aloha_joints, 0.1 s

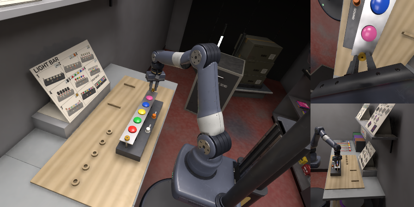R joints 43 40 71 0 69 -168, 435 -354 156, 0 0 -100, 82 57 0, 24. Torso joints 538. Base. Camera 266 551 795, 11 -77 -63, -94 -28 17
[0.756, 0.704, 1.240, -0.005, 1.197, -2.933, 0.22, 0.538, 0.000, 0.000, 0.000]

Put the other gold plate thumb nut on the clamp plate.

[0.755, 0.714, 1.242, -0.005, 1.190, -2.929, 0.00, 0.538, 0.000, 0.000, 0.000]
